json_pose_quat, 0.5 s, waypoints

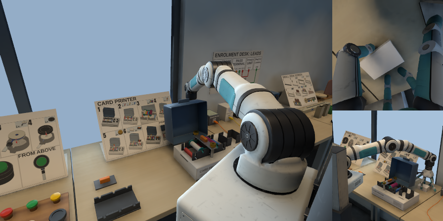R 608 -440 30, -7 7 -100, 97 -21 -8, 71, tips 0 -59 147, 110 -36 131, 20 29 147, -21 29 147, -109 -35 133. Base. Camera -18 434 567, 64 -67 -37, -72 -69 1
{"arm": {"position": [0.608, -0.440, 0.030], "rotation": [0.049, -0.777, -0.627, 0.005], "gripper": 0.071, "thumb": [0.000, -0.059, 0.147], "index": [0.110, -0.036, 0.131], "middle": [0.020, 0.029, 0.147], "ring": [-0.021, 0.029, 0.147], "little": [-0.109, -0.035, 0.133]}, "base": [0.000, 0.000, 0.000]}

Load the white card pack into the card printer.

{"arm": {"position": [0.608, -0.441, 0.031], "rotation": [0.051, -0.781, -0.622, 0.008], "gripper": 0.058, "thumb": [0.000, -0.060, 0.147], "index": [0.112, -0.036, 0.130], "middle": [0.014, 0.019, 0.147], "ring": [-0.016, 0.022, 0.147], "little": [-0.113, -0.037, 0.129]}}
